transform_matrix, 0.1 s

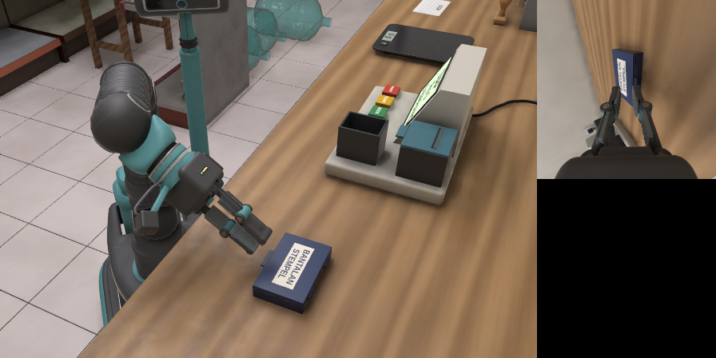R 632 95 953, 57 59 -57, -39 -42 -82, 19. Camera 1128 -54 1464, -74 26 -62, 33 94 -1
matrix: 0.724 -0.391 0.568 0.632 -0.690 -0.416 0.593 0.095 0.004 -0.821 -0.570 0.953; gripper: 0.019

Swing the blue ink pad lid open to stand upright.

matrix: 0.721 -0.393 0.570 0.635 -0.693 -0.414 0.591 0.096 0.004 -0.821 -0.571 0.940
